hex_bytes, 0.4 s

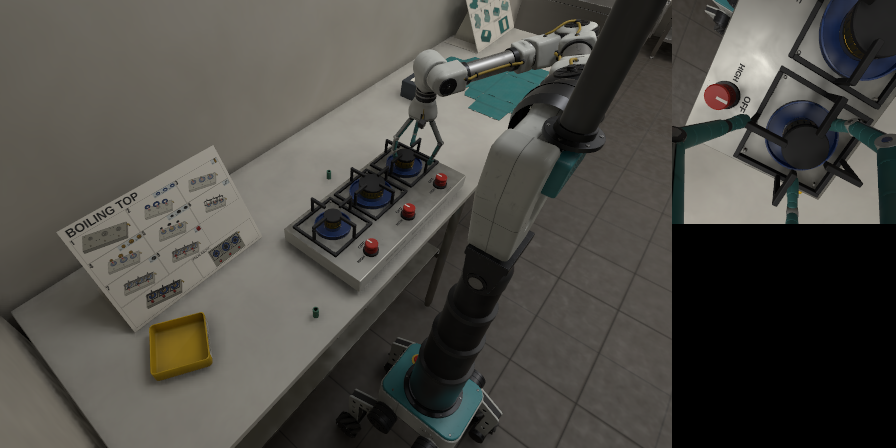R 260 821 1059, 0 100 1, -75 0 66, 102, tips 0 -53 199, 46 39 202, -44 39 201. Base. Camera 946, 1 73 68, 100 -1 0

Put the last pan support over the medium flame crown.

8047FB867800800800809800800800800800800800800800800800800
